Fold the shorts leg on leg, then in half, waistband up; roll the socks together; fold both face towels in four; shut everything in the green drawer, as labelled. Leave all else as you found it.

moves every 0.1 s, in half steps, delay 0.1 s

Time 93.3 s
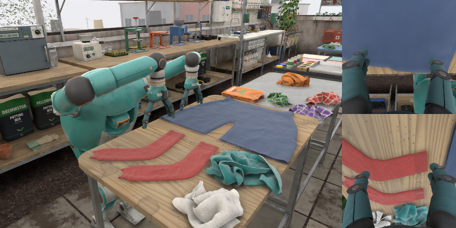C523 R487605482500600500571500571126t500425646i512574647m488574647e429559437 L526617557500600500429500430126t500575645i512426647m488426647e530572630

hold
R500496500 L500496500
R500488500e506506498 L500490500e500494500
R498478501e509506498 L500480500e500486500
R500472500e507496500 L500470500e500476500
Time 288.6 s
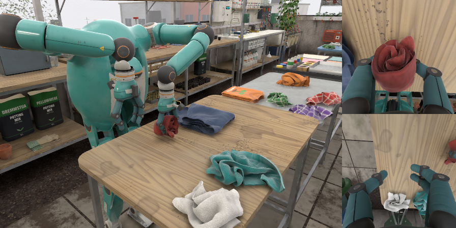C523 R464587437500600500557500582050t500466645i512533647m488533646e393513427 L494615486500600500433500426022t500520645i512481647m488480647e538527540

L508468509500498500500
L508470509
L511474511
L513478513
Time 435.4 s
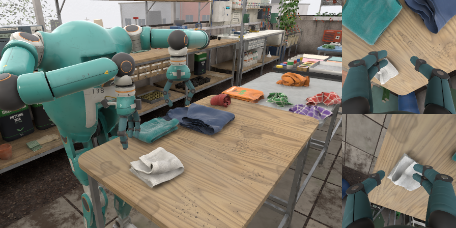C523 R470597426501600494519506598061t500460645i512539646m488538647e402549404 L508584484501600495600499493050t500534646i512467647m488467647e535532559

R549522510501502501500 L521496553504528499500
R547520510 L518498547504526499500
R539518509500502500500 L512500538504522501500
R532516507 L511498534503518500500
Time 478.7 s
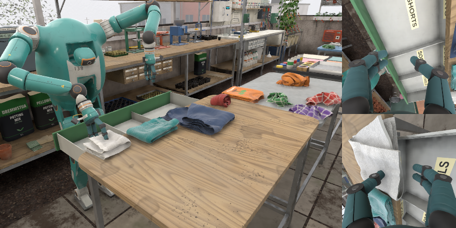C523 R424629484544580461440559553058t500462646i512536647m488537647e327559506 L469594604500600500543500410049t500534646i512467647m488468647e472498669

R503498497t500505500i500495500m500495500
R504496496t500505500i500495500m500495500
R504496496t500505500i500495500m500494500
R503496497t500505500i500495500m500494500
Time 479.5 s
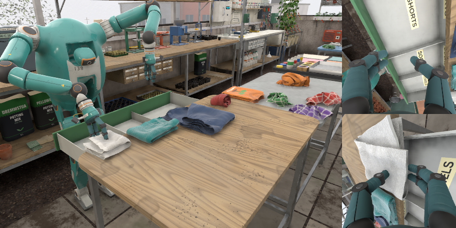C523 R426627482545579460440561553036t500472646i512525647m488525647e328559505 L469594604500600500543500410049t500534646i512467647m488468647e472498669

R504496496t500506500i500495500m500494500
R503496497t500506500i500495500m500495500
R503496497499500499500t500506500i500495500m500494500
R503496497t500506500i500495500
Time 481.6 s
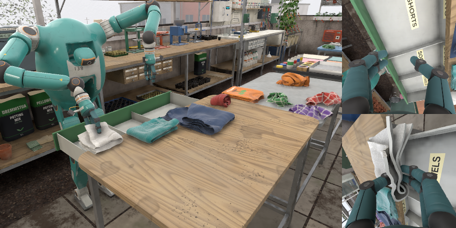C523 R417622491543577454447563556005t500487644i512510645m488509645e321559504 L469594604500600500543500410049t500534646i512467647m488468647e472498669

R475498529499514499500
R475498529500518500500
R477500528501522499500
R477500528503526500500
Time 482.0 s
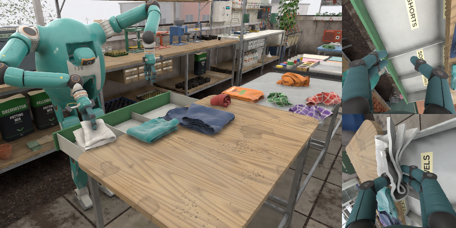C523 R411621498538577449454564562005t500487644i512510645m488509645e320561505 L469594604500600500543500410049t500534646i512467647m488468647e472498669

R478500526501528501500
R480500525501528501500
R478502526501530501500
R478502526501532501500
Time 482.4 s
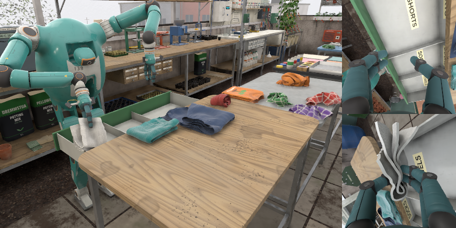C523 R406621503526578443468563571005t500488644i512510645m488509645e324566508 L469594604500600500543500410049t500534646i512467647m488468647e472498669

R481504524501534501500
R483502522501534501500
R484502521501534501500
R487502521500536500500
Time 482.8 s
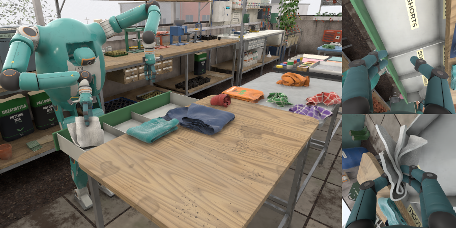C523 R402621508511579439487562577005t500488644i512510645m488509645e330571511 L469594604500600500543500410049t500534646i512467647m488468647e472498669

R487502521500536500500
R487504518503534500500e528508512
R488504517503534500500e528496506
R488504514500532500500e530490505
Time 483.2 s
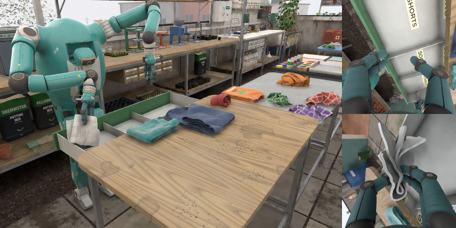C523 R398622512494579439508561579004t500488644i512510645m488509645e337573514 L469594604500600500543500410049t500534646i512467647m488468647e472498669

R490506515500532500500e530480499
R490506513501530499500e528472495
R493506510501528499500e526474495
R494506508503526500500e523480500
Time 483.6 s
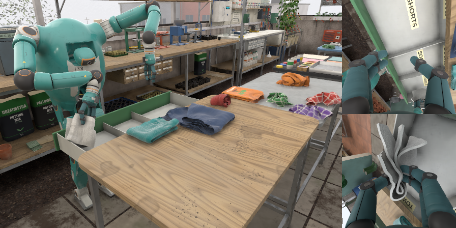C523 R396623516481580443526561575004t500488644i512510645m488509645e343568514 L469594604500600500543500410049t500534646i512467647m488468647e472498669

R493508510503524500500e520486503
R494506508501522499500e516490502
R496508507500520500500e514496503
R499506504500518500500e511496503
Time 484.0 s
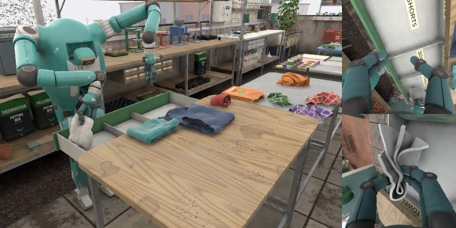C523 R394625518471580448539560570004t500488644i512510645m488509645e347566514 L468594604500600500543500410049t500534646i512467647m488468647e472499669

R499504504501516499500 L500498500
R497506506503514500500e506498503
R499506504501514501500
R499504501500512500500e507494502
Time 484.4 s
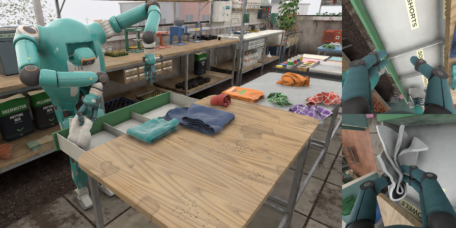C523 R393626519465581452547559565004t500489644i512510645m488509645e348565515 L468594604500600500543500410049t500534646i512467647m488468647e472498669

R499504501500510500500
R499502501500510500500e507490499
R499504501501510499500e507490499
hold
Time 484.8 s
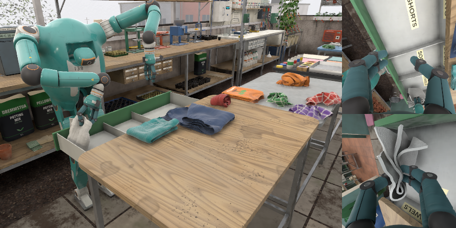C523 R393627519462581456552559562004t500489644i512510645m488509645e350564515 L468594604500600500543500410049t500534646i512467647m488468647e472498669

R500500500
hold
hold
hold
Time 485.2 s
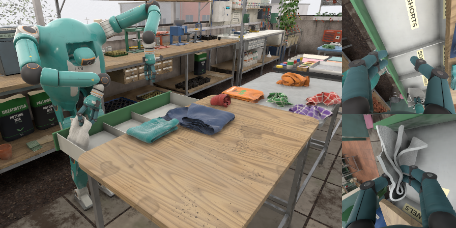C523 R393627519461581456554558561004t500489644i512510645m488509645e350564515 L468594604500600500543500410049t500534646i512467647m488468647e472498669

hold
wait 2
R501502501e506494500
R504506504e508492500
R507510507501500499500e510492502
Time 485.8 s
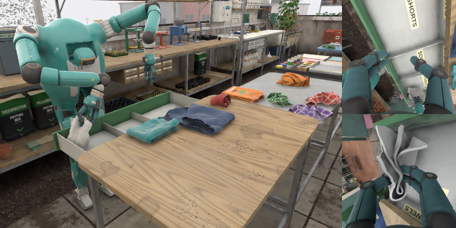C523 R393628520461581456554558561004t500489643i512510645m488509645e351563515 L468594604500600500543500410049t500534646i512467647m488468647e472498669

R507512507503500497500e510494502
R510514510503500497500e510494502
R511518512503500497500e513496504
R515522513504500496500e515494507
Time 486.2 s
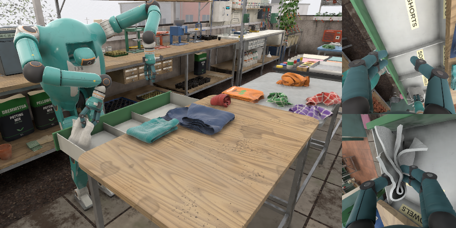C523 R395631522463583458555556562004t500489643i512510645m488509645e353562516 L468594604500600500543500410049t500534646i512467647m488468647e472499669

R517524517504500496500e520490509
R517526520504500496500e524492510
R519526520504500496500e521502513
R521526522504500496500
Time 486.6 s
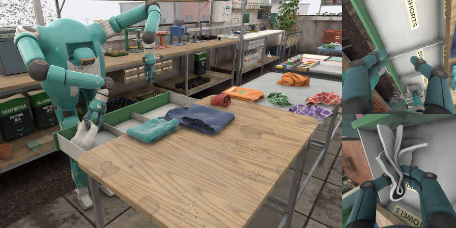C523 R399637526465585461556552564004t500489643i512510645m488509645e358561518 L468594604500600500543500410049t500534646i512467647m488468647e472499669

R519526520504500496500i500485493
R517526520504500496500
R514524517504500496500
R514522514506500494500
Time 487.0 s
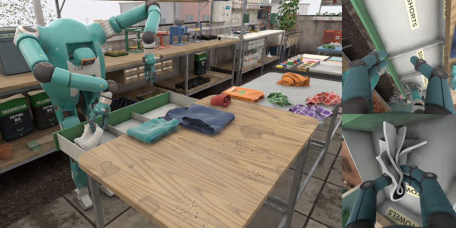C523 R403643530468587464557549566004t500489643i512510645m488509645e360564522 L468594604500600500543500410049t500534646i512467647m488468647e472498669

R511520512
R510516510504500496500
R507514510
R506512506501502496500
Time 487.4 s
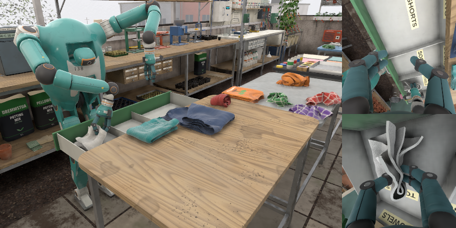C523 R406646533470589466559545567004t500489643i512510645m488510645e361566523 L468594604500600500543500410049t500534646i512467647m488468647e472498669

R504510504
R501504501501500499500
hold
R500500500
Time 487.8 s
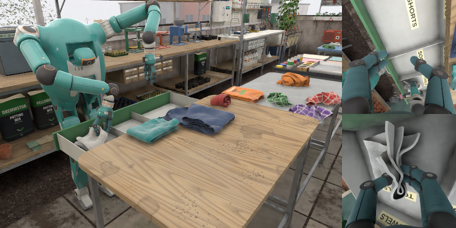C523 R406648533471590467559544568004t500489643i512510645m488510645e360567524 L468594604500600500543500410049t500534646i512467647m488468647e472498669

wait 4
Rt500519490
Rt500517492i500487495m500486494
R501498501501500499500t500516492i500488495
Rt500512495i500491496m500491496
R501498501501500499500t500501500i500501500m500501500
R503496503t500493502i500507501m500508501
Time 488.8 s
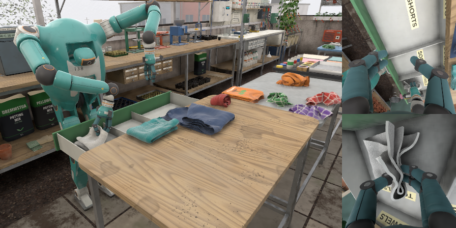C523 R406648534472591468560542568005t500488644i512511646m488511645e360567523 L468594604500600500543500410049t500534646i512467647m488468647e472498669

R504496504501500499500t500492502i500507501m500508501
R506494506503500497500t500487502i500512501m500512501
R508492509t500493500i500505500m500505500
R515486516504500496500t500495500i500505500m500505500
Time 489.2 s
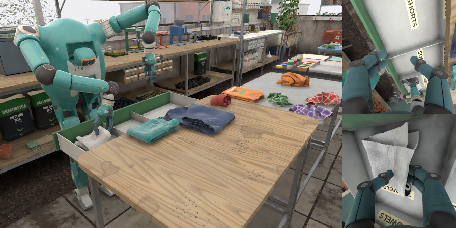C523 R408646535473591469560541569027t500477646i512521647m488521647e361566523 L468594604500600500543500410049t500534646i512467647m488468647e472498669

R522480523506500494500t500498500i500503500m500503500
R526470527507500496500
R528464529509500494500t500498500i500503500m500503500
R526454525509498492500
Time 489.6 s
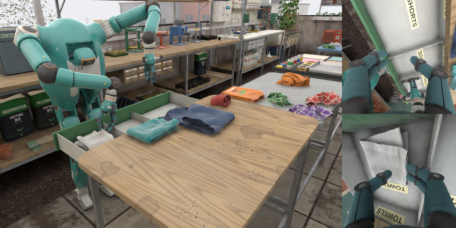C523 R413640541477594474562534571032t500475646i512524647m488524647e363564524 L468594604500600500543500410049t500534646i512467647m488468647e472498669

R524446519510496490500t500497500i500503500m500503500
R518442510511494492500i500502500m500502500
R514442503510490493500t500496500i500503500m500503500
R514444492509482494500t500496500i500504500m500504500e493462479
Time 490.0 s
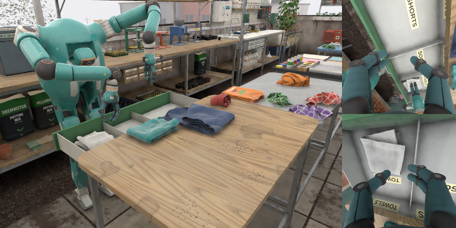C523 R418628543485597481560525576038t500472646i512527647m488527647e362559521 L468594604500600500543500410049t500534646i512467647m488468647e472498669

R513450485506476497500
R515454478504476499500t500495500i500505500m500505500
R515460475504478499500m500503500
R516464473503482497500t500495500i500505500m500505500
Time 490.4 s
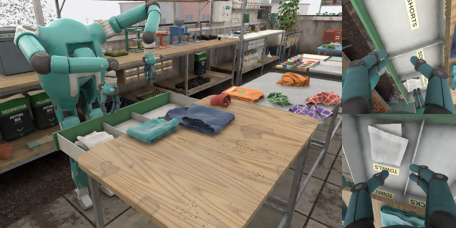C523 R421618539490598482546520586048t500467646i512532647m488532647e361551517 L468594604500600500543500410049t500534646i512467647m488468647e472498669

R515468475503484497500
R513472476504486499500t500496500i500504500m500504500
R510476476503488500500t500497500i500503500m500504500
R507480479501488499500t500497500i500503500
